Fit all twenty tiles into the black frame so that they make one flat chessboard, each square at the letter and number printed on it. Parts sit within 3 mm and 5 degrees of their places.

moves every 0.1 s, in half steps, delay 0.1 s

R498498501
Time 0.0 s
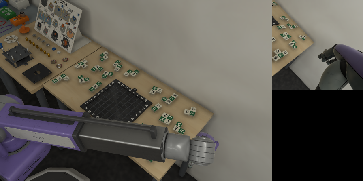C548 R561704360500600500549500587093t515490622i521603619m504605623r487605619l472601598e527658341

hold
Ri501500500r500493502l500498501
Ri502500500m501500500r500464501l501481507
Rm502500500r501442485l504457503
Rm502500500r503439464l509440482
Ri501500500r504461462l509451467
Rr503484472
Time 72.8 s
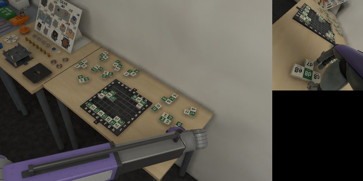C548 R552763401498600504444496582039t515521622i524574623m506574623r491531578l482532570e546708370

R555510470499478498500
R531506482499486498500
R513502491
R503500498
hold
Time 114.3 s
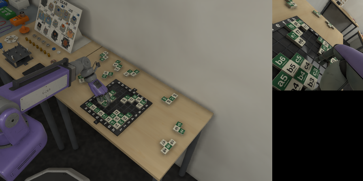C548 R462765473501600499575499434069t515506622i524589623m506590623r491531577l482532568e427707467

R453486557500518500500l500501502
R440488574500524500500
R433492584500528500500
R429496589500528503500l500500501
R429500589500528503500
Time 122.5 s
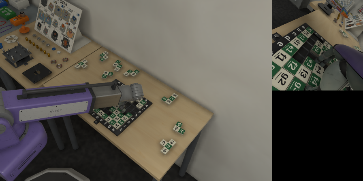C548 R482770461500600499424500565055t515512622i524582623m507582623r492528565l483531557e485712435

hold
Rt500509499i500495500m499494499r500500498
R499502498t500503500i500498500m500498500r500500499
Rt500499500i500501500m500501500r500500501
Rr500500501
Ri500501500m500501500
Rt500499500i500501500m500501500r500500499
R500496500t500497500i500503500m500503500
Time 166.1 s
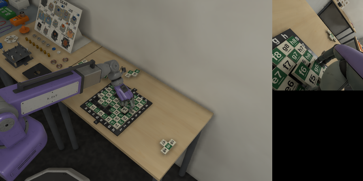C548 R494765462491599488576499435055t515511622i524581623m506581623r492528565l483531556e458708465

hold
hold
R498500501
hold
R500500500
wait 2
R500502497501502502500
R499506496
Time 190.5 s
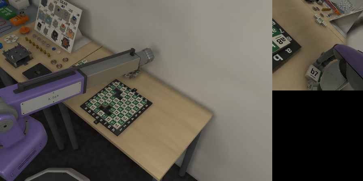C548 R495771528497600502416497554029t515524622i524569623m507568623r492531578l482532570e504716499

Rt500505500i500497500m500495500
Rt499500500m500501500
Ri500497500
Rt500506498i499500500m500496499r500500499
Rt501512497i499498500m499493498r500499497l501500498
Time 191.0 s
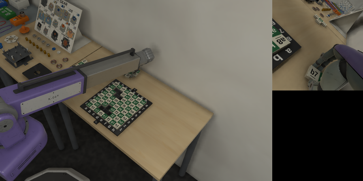C548 R495771528497600502416497554028t515524622i524567623m507568623r492531578l482532570e504716499

Rt502515496i499496499m499492498r500499496l501499496
R500490497r500499496l502499496
R500482497i500494499m500492498r500499496l502499496
R499474498m500492497r500499496l502500496
R499472498r500499496l501499496
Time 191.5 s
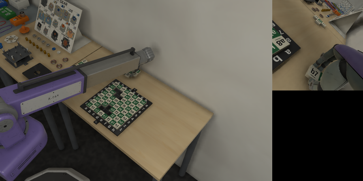C548 R495769528497600502416497554025t516527622i524567623m506566624r492530573l484531564e504714498

R497474492500506500500r500499496l501499496
R495478486500518500500t500513496r500499496l500499496
R488482474500536500500i499495499r500499496
R483484463500552500500r500499496
R477488455502566499500r500500496l500501499
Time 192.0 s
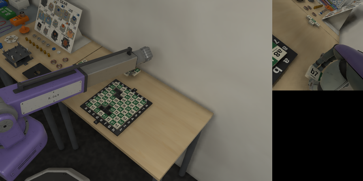C548 R493764524497600502427497568025t515527622i524567623m506566623r492528568l484530559e501710493

R473490450502574499500
R473492446500578500500
R474494444500578500500r500500497l500500499
R473498446500578500500
R474500447500578500500
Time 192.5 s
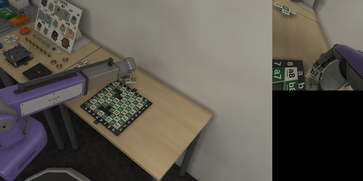C548 R487762511499600503487497599025t515527622i523567623m506566623r492528565l483531557e479707469

R474502447500578500500
R474504447499578498500
R476506453499570498500
R479508461499560498500
R486506473499540498500
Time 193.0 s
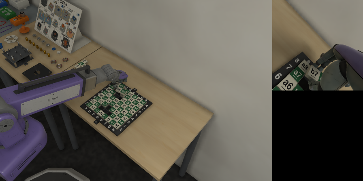C548 R481763498500600503552497585025t515527622i523567623m506566623r492528564l483531556e454707455

R493506483499524498500
R497504492499512498500
hold
hold
R500500497
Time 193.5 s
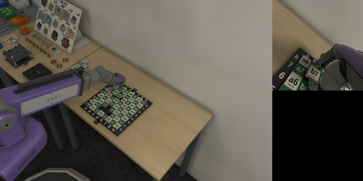C548 R479764495502600503565497576025t515527622i523567623m506566623r492528564l483531556e447707453

hold
R500504497498496497500
R499508498499494496500
R499510498
R500508497499498498500
R500506497
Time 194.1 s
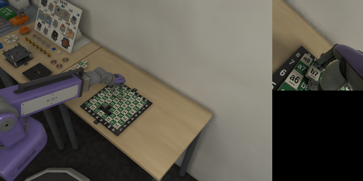C548 R479766495504600502563496577025t515527622i523567623m506566623r492528564l483531556e446709453

R499504498
hold
hold
R500504500t500509498i500496499m500493498
R500504503501502502500t500503500i500499500m500498500
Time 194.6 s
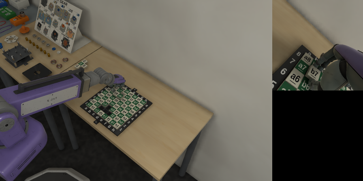C548 R479767495504600502563496578025t515527622i524567623m506567623r492528564l483531556e446710453

R498506501t500499500i500501500m500501500r500500499
R500506500r500500501
Rt501499500i500501500m500500499r499500500
Rt501498500i500501500m500500499r500500499
R500502500t501496501i500503500m500502500r500500499
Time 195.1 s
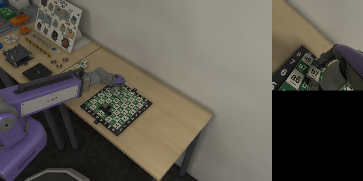C548 R479767495503600502564497577028t514526621i524569623m506569623r492528565l483531556e447710453

R500498500t502491501i500506500m500508500r500500503l500500503
R500492500t502486501i500509500m500511500r500500505l500500508
R497486500t502483500i500510500m500511499r499502508l500500506
R490484507t500488500i500511500m500510500r499501506l500501509
R479486518t499491500i500511500m500510500
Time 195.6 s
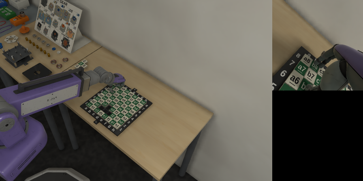C548 R478765496503600502564496577058t516509622i524581623m506582623r492529573l483530564e446708454

R458486538t499492500i500511499m500511500r500501503l500501505
R438486558t500491500i500511499m500511500r500501502l500502504
R420488573t500490500i500510498m500511500r500501502l500501502
R408490585500500503500t500489500i500510497m500511500r500501502l500501502
R405494587i500508498m500509500l500501502
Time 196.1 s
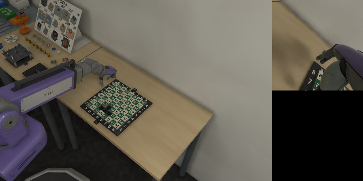C548 R463762510503600502564497577085t515497622i524597621m507597623r491531577l482532569e436706463

R403496588
R405498587501498502500
R405502587l500500501
R405506587
R407508586500500503500
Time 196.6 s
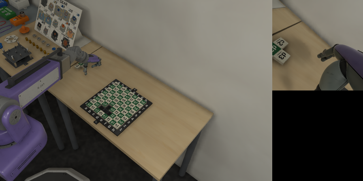C548 R438762533503600501564498577093t515491622i524603619m507605623r492531579l482533570e417706484

R415510577
R428512565
R452512543502498503500
R473508524
R488504511
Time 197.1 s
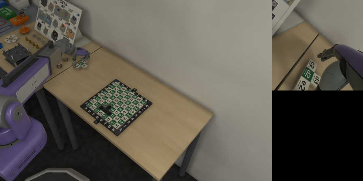C548 R419766551501600501563499577093t515491622i524603619m507605623r492531579l482532570e400709503

hold
R500498497
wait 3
R503498498
hold
hold
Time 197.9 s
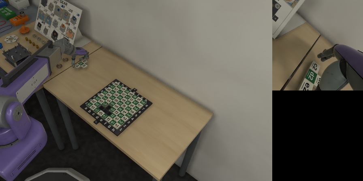C548 R418766551501600501563499578093t515491622i524603619m507605623r492531579l482532570e400710503

hold
R502506499
R503516498499500498500
R502520496
R500520497
R500514497
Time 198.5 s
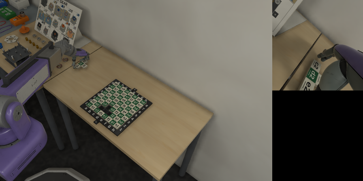C548 R419770551501600501563499578093t515491622i524603619m507605623r492531579l482532570e400713503

R502508499
hold
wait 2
Rt500503500i500497501m500497500
Rt500505500i500496502m500496500
hold
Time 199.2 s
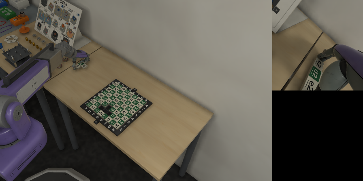C548 R419772551501600501563499578093t515491622i524602620m507604623r492531579l482532570e400714503

Rt500504500i500496502m500496500
Rt500504500i500495501m500496500
Rt500499500i499500500
Rt500499500i500501500m500496500
Ri500503499
Ri500501500m500501500
Rt500506501i500498501m500499500r500500498l501500500
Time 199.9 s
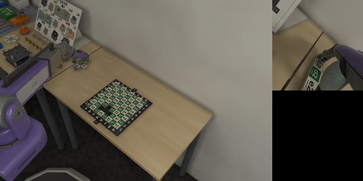C548 R419772551501600501563499578089t515494622i524600620m506597623r492531579l482532570e400714503

Rt500511501i500495501m500497500r500499496l501499497
Rt500514501i500494501m500494500l502499496
R500494497t500512501i500495501m500493500r500499496
R500486497r500499496l502499496
R500478497t501515500i500491502m500489500r500499496l501499496
R502474499r500499496l501499496
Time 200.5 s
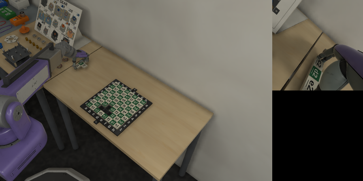C548 R419771551501600501563499578086t515497622i524598621m507597623r492530574l483531566e400713503

R504472492500498500500i499492502r500499496l501499496
R509474481500492500500r500499496l501500497
R519478461501482502500r500499496l500500497
R533480436501470502500t500516501r500499496
R545484413500460500500
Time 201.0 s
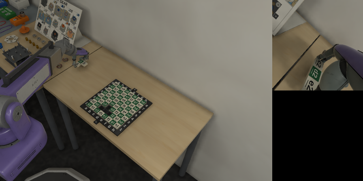C548 R421765548501600501558499582085t516497622i524597621m507596623r492528569l484530560e403708498

R553488397500452500500r500500496l500501499
R558490390500448500500
R563490390500446500500
R570494392498444501500
R574496398498444501500
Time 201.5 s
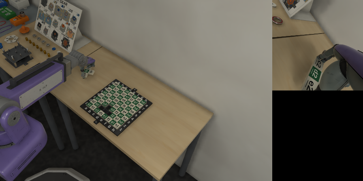C548 R436761519501600502513498599085t515497622i523597621m507596623r492528565l483531557e427704466

R574498398500444500500
R568500393500444500500t499516500i500494501r500501498l501500500
R556502387498446501500
R545504385496450501500
R541506380496450501500
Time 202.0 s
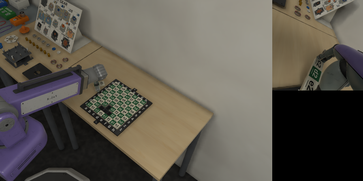C548 R452761494500600503469497595085t515497622i524597621m507596623r492529564l483531557e447704450

R539508380497450500500
R539510387497452500500
R540510402496456501500
R533510426494466502500
R523510451496478501500
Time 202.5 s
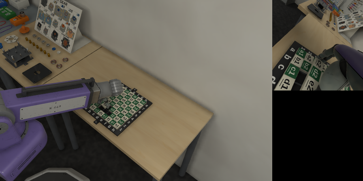C548 R462763465500600504432497573085t515497622i524597621m507597623r492529564l483531557e463706432

R513508473496488501500
R505504489496494501500
hold
hold
Rt501515501
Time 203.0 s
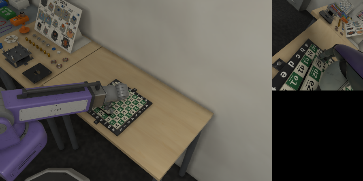C548 R465765458499600502424498565085t515497622i524597621m507597623r492529564l483531557e468707430

hold
R500500500
R500502500
hold
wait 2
R498502501498500501500
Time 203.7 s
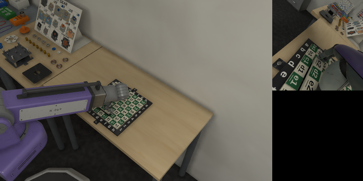C548 R465765458499600501424499565085t515497622i524597621m507596623r492529564l483531557e468708430

R497506500
R499506498500500503500
R500506500
R500504500
R500502500
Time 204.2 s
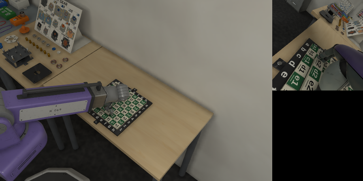C548 R465767458498600501424498565085t515497622i524597621m507596623r492529564l483531557e469709431

hold
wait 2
R500502497500498500500t500508501i500497501m500495500
R500504497t499500500i499500500m499500500r500500501
R502504499t500499500i500501500m500501500r500500499
Rr500500499
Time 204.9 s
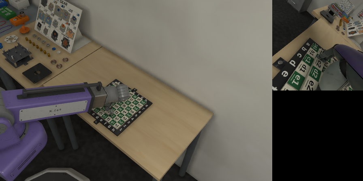C548 R465767458498600500424498564086t515496622i524598621m507597623r493529564l483531557e469710431

R502504499t500499500i500501500m501501500r500500499
Rt500498500m500501500
R500500500t500494500i500504499m500505500r500500501l500500501
R500496500t500492500i500506498m500507500r499501505l500500502
R502490499t500493500m500505500r499501506l499500508
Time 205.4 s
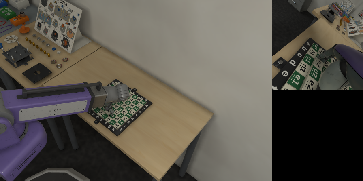C548 R465767458498600500424499564091t515494622i524600620m507600623r493529565l483531557e469710431

R503484498t500499500i500502499l499500506
R508480494500504500500i500499500r500500506l499501509
R519474489500510500500t500502500r500500505l500501506
R541462475500518500500t500502500r500500504l500502504
R563450464499528498500r499501503l500501502
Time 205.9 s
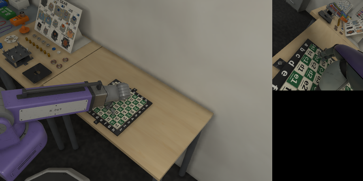C548 R467763457498600500426498567093t515489622i524604619m507605623r492530574l482531567e470706429

R579444455499536498500l500501502
R587442449500540497500l500500503
R593444447500540497500r500501501l500500502
R589452449499540498500
R582462453499538498500
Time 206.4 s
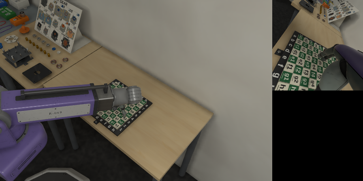C548 R488749445499600501450499587093t515491622i524604619m507605623r491531578l481532570e482695415

R569472459499532498500
R549484472499522498500
R528492484499512498500
R512498493499506498500
hold
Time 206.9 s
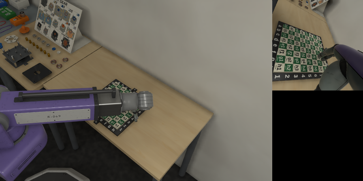C548 R503743436500600501473499596093t515491622i524604619m507605623r491531578l481532570e490689405

hold
hold
hold
hold
hold
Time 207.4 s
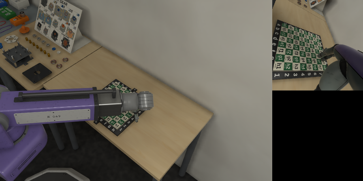C548 R504743436500600500474500597093t515491622i524604619m507605623r491531578l481532570e490689405

hold
hold
hold
hold
hold
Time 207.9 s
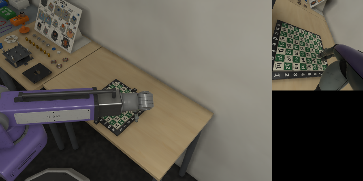C548 R504743436500600500474500597093t515491622i524604619m507605623r491531578l481532570e490689405

done
